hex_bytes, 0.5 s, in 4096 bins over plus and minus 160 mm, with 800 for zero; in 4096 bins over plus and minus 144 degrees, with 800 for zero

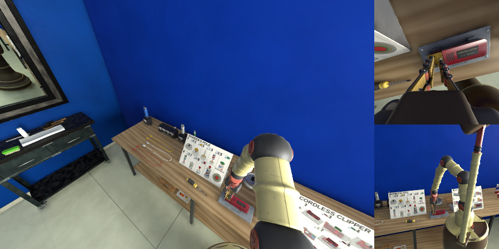R 295 944 435, 0 100 -1, 65 -1 -76, 14. Base. Camera 1014, 0 59 81, 100 0 0

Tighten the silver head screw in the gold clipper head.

7D17B37FF8037FF475E58800800800
